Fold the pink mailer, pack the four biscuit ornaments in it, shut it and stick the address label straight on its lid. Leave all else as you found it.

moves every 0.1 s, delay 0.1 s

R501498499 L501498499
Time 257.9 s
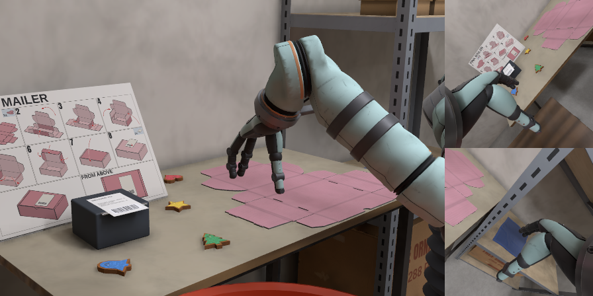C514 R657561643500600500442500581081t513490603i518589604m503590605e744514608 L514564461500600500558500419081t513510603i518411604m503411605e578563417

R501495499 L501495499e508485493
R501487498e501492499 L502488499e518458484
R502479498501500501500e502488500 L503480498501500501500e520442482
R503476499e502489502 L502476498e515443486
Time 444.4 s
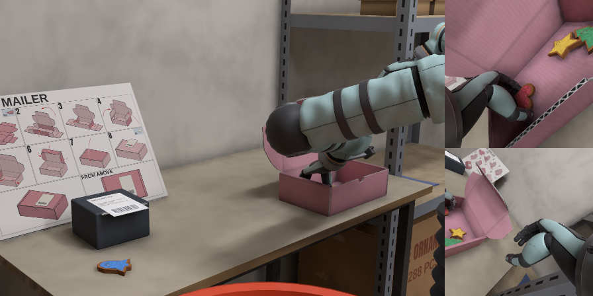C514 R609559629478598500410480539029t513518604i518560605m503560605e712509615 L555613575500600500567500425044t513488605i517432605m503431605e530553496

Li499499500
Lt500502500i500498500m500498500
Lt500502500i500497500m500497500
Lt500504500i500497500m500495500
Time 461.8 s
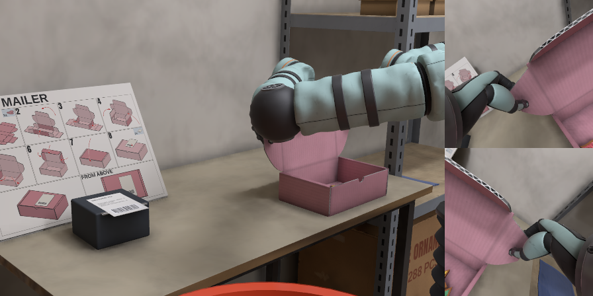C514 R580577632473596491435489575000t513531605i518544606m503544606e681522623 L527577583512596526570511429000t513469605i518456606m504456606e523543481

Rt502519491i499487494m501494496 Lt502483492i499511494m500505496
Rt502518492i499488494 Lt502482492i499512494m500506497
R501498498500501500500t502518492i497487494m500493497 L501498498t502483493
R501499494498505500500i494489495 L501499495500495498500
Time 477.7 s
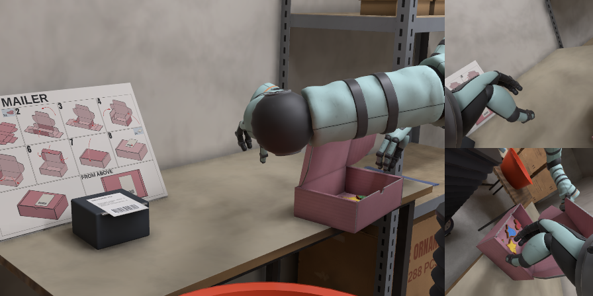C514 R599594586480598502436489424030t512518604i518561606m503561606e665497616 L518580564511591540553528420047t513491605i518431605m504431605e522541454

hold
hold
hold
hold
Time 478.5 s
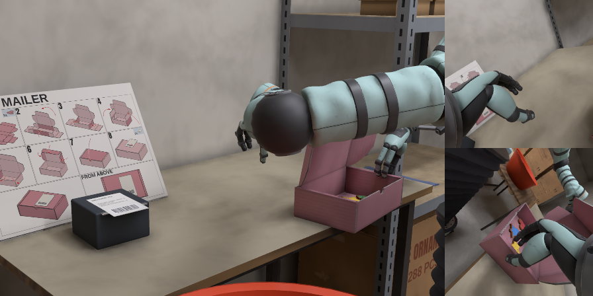C514 R598599585480598503438490422029t513518604i518560605m503560606e663502617 L518580564511591540553528420047t513491605i518431605m504431605e522541454

R502513500
R502503499
R501499499
Rt500502500i500497500m500497500
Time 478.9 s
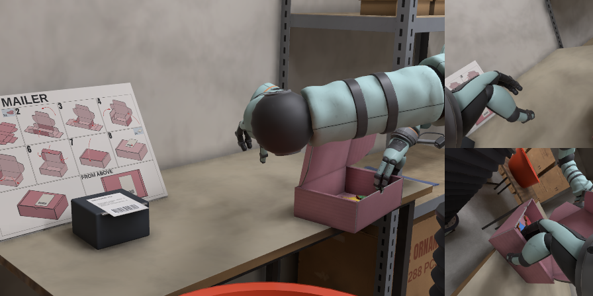C514 R598606585480598503437490423026t513520604i518559605m503559605e663509619 L518580564511591540553528420047t513491605i518431605m504431605e522541454

Rt500504500i500494500m500494500
Rt500504500
Rt500504500i500494500m500494500
Rt500504500i500494500m500494500
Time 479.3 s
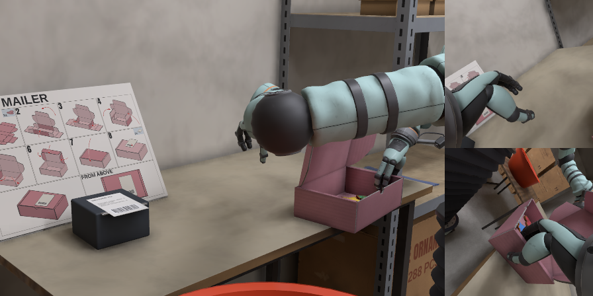C514 R598606585480598503437490423019t513523604i518554606m503554606e663509619 L518581564511591540553528420047t513491605i518431605m504431605e522541454

Rt500504500i500494500m500494500
Rt500504500i500494500m500494500
Rt499500500i500494500m500494500
Rt500501500i500494500m500498500
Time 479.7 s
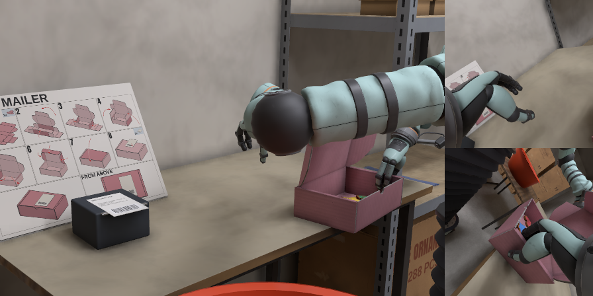C514 R598606585480598503437490423008t513527605i518548606m503548606e663509619 L518580564511591540553528420047t513491605i518431605m504431605e522541454

Rt501514495i499491496m501495497
Rt503527489i498485492m501492495
Rt505535482i498480488m501489494
Rt504533483m500490494
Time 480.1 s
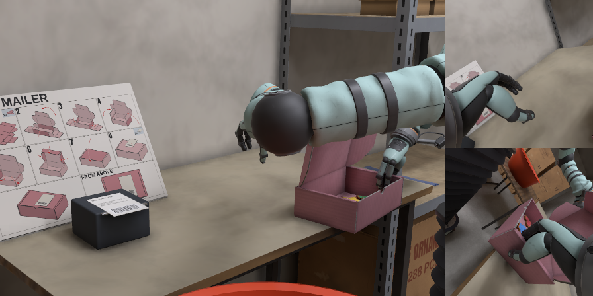C514 R598606585480598503437490423004t513528604i518545606m504545605e663509619 L518581564511591540553528420047t513491605i518431605m504431605e522541454

Rt504533483i498479489m500488494
Rt504532483i498479488
hold
hold
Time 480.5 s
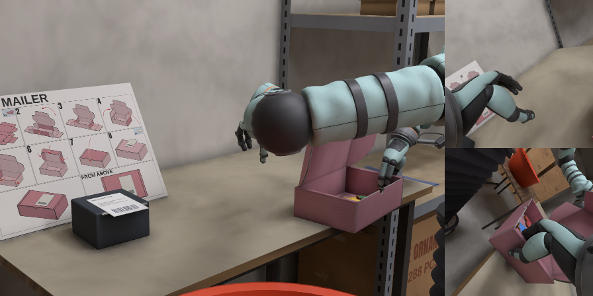C514 R598606585480598503437490423003t514529604i518545605m507545606e663509619 L518580564511591540553528420047t513491605i518431605m504431605e522541454

R494498506500502500500
R488498513500504500500
R485499515500505500500m497487493
R485499515501506500500
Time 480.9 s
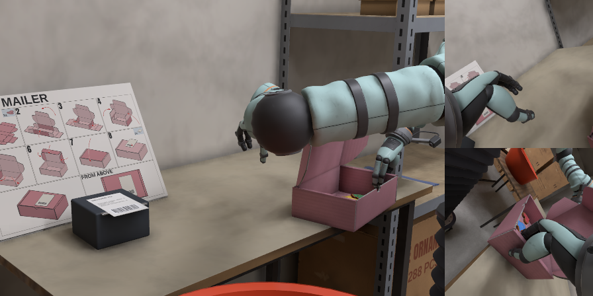C514 R595606589480598504434490426003t513529604i518544605m507546606e661508618 L518580564511591540553528420047t513491605i518431605m504431605e522541454

R486498515501506500500
R487498514500505501500t508533483i498480489m503488493
R492498508
hold
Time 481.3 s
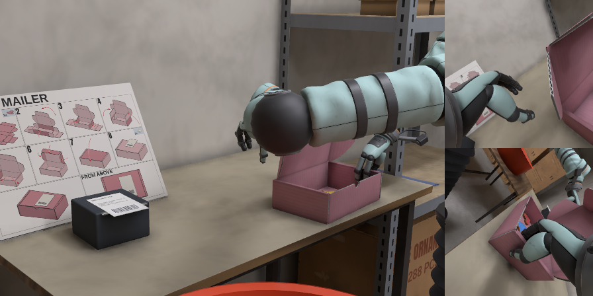C514 R588606595481598505429490431003t512529604i518544605m506546606e658509617 L518581564511591540553528420047t513491605i518431605m504431605e522541454

Rm497487492
hold
hold
R501499500m502488493
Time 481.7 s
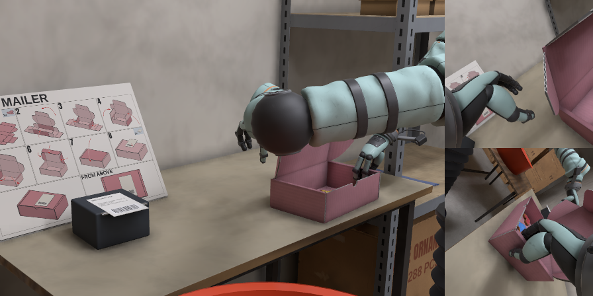C514 R588606595480598506429490431003t512529604i518544605m502545605e657509617 L518580564511591540553528420047t513491605i518431605m504431605e522541454

Rm503490495 L503498500t500496500i500501500m500501500
L507498501501500501500t501490499i500506499m500503499
Rm500488493 L510498502502500502500t500496500i500505500m500505500
L510498502t500491499i500506500
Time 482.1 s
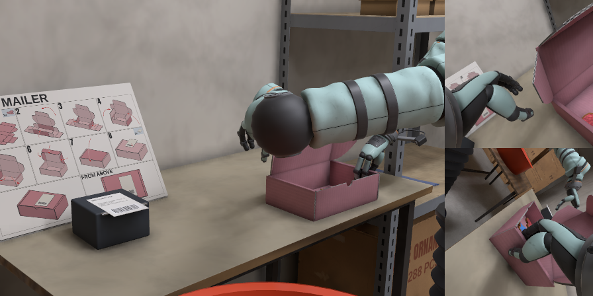C514 R588606595480598506428490431003t514530604i518545605m504546605e657509617 L520580564510591541553530421039t513485604i518434605m504433605e523542454

L510498502501500501500t499500500i500501500m500501500
L511498503502500501500i500501500m499500500
L511499503501500501500t501493499i500506499m500504499
L513500502501501501500t500499500i500502500m500502500
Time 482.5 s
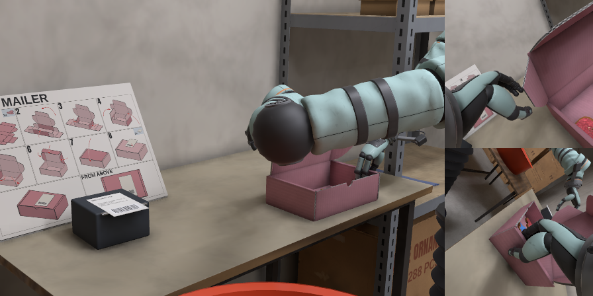C514 R588606595480598506428490431003t514530604i518545605m506545605e657509617 L524580566509590543553532421034t512483604i518437605m503435605e523545454

L513499502500501501500t500503500i500498500
L511499502499500500500t500506501m500499501
L510499502499501498500t500506500i500495500m500497500
L511499503499503497500t500504500m500497500
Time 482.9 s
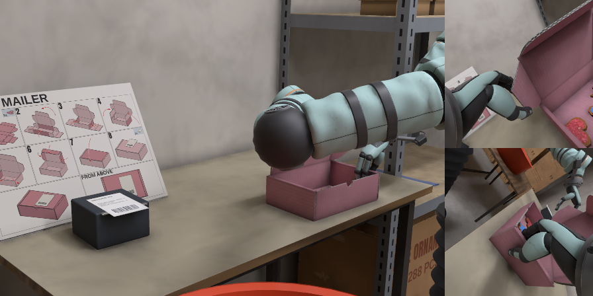C514 R588606595480598506428490431003t515530604i518545605m506545605e657509617 L529581567509590542552532421034t513484604i518437605m504437605e523547456

L512500504500504496500t500504500i500496500m500496500
L512500506501506495500
L512499507502504494500t500501500i500500501m500499500
L512500507502499492500m500501500
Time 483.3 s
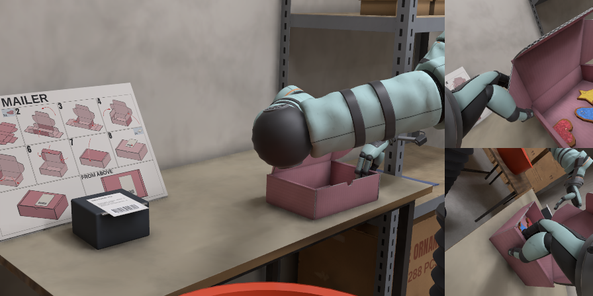C514 R588606595480598506428490431003t515529604i518545605m506545605e657509617 L533581569518589542549529418043t513488604i517432605m504433605e523547458

L510501506502497493500
L507500503i501504500
L504500501500500499500i502505499
L503500500i502506499
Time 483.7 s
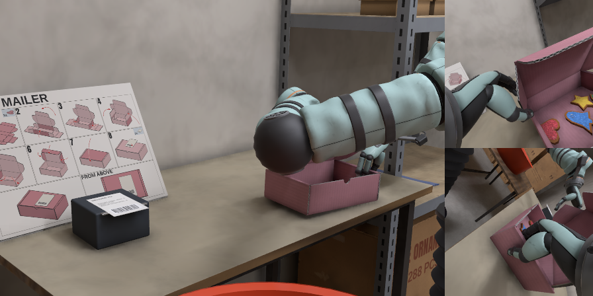C514 R588606596481598506428490431003t516529604i518545605m506544605e658509617 L536581571523587545553527420043t513488604i516430606m504434605e524550460

Li502507499
L503500498t500502500i502504500m500497500
Rt502532483 L502500496i503503500
L502500495t500504500i503500500m500495500
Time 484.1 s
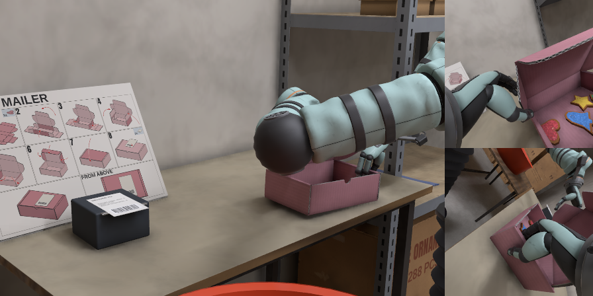C514 R588606595480598506428490431003t516529604i518545605m506544605e658509617 L536581571523586545554527420044t513489604i517431605m504433605e524550460

L501500494t500504500
L501499494t500505500i502498500m500495500
L500499493i502498501
L498499492t500504500i501497501m500496500
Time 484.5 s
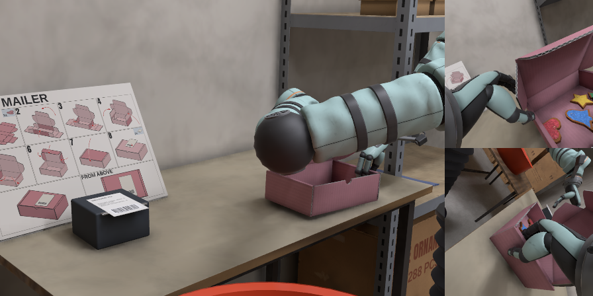C514 R588606595480598506429490431003t515529604i518545605m506545605e657509617 L536581568523587544553527420053t512493604i519428605m503427605e524549457

L496498490t500504500i501497501m500497500
L495498488t500504500i500497500m500496500
L494498488t500504500i500496500m500496500
L492497487t500504500i499496500
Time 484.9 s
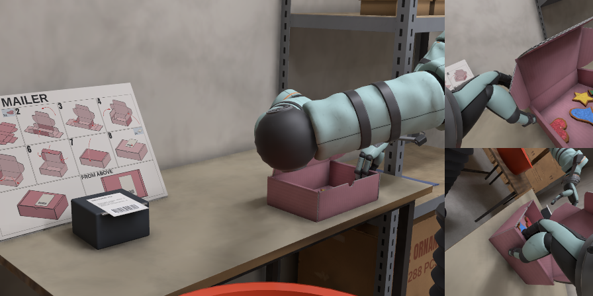C514 R588606595480598506429490431003t514529604i518545605m506545605e657509617 L533581564523587544553527420062t512498604i519423606m503423605e524547453

L487497484
L483497482i499500499
L481496481
L486497485
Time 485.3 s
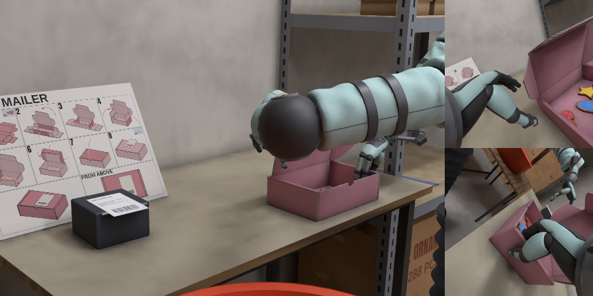C514 R588606595480598506429490431003t514529604i518545605m506545605e657509617 L527580557523587544553527420067t512501604i518421605m503421605e524541446

L494498493
hold
hold
hold
hold
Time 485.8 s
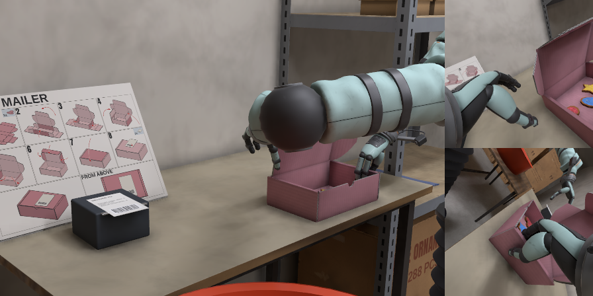C514 R588606595480598506429490431003t514530604i518545605m506545605e657509617 L524580554523587544553527420067t512501604i518421605m503421605e525537443

hold
L503498500
hold
L502499500
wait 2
Rt503525488i498484492m498489494
Rt501509497i500494498m499496498
